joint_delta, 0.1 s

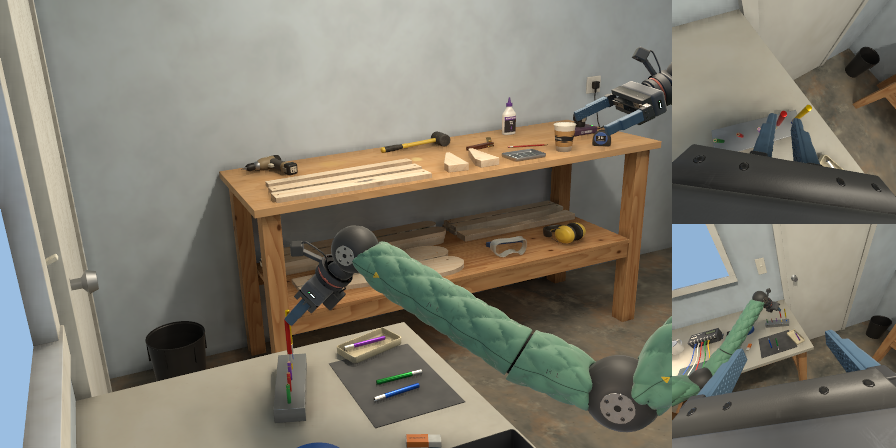R joints 34 35 -19 146 -133 78 19, 616 -120 480, 70 62 -35, 68 -73 6, 110. L joints 39 8 1 76 2 -73 6, 1059 350 157, 66 10 -75, 15 -99 0, 22. Torso joints 782. Camera 296 1292 767, 54 -78 -33, -83 -55 -6

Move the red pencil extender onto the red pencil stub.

L506499498467499526500496
